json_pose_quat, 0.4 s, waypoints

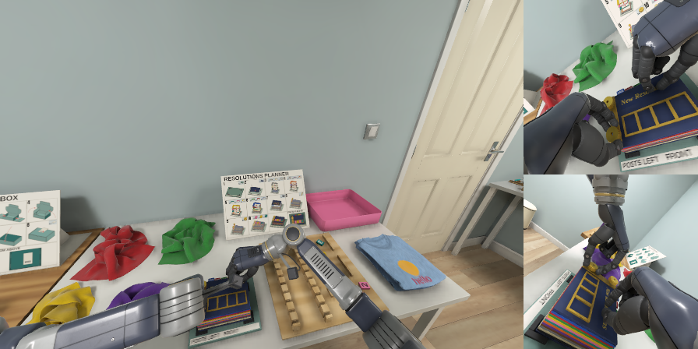R 493 -14 83, 1 44 -90, 0 90 44, 0, tips 16 40 123, 16 59 125, 6 44 74, -10 40 66, -22 39 59. L 439 84 87, 0 0 -100, -98 -22 0, 19, tips 16 -30 124, 23 -64 125, 6 -64 124, -10 -40 62, -21 -39 56. Base. Head -12 24. Camera 121 -21 615, 89 -19 -41, -21 -98 0
{"right": {"position": [0.493, -0.014, 0.083], "rotation": [0.003, 0.003, 0.974, 0.225], "gripper": 0.000, "thumb": [0.016, 0.040, 0.123], "index": [0.016, 0.059, 0.125], "middle": [0.006, 0.044, 0.074], "ring": [-0.010, 0.040, 0.066], "little": [-0.022, 0.039, 0.059]}, "left": {"position": [0.439, 0.084, 0.087], "rotation": [0.000, -0.781, 0.624, 0.000], "gripper": 0.019, "thumb": [0.016, -0.030, 0.124], "index": [0.023, -0.064, 0.125], "middle": [0.006, -0.064, 0.124], "ring": [-0.010, -0.040, 0.062], "little": [-0.021, -0.039, 0.056]}, "base": [0.000, 0.000, 0.000], "head": [-0.210, 0.420]}

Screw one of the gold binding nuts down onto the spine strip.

{"right": {"position": [0.492, -0.012, 0.068], "rotation": [0.000, 0.002, 0.976, 0.218], "gripper": 0.026, "thumb": [0.013, 0.010, 0.127], "middle": [0.006, 0.043, 0.074], "ring": [-0.010, 0.040, 0.065]}, "left": {"position": [0.440, 0.086, 0.085], "rotation": [0.001, -0.502, 0.865, 0.002], "gripper": 0.004, "thumb": [0.015, -0.042, 0.121], "index": [0.022, -0.061, 0.124], "middle": [0.006, -0.060, 0.123], "ring": [-0.010, -0.040, 0.059], "little": [-0.021, -0.040, 0.053]}, "head": [-0.210, 0.418]}
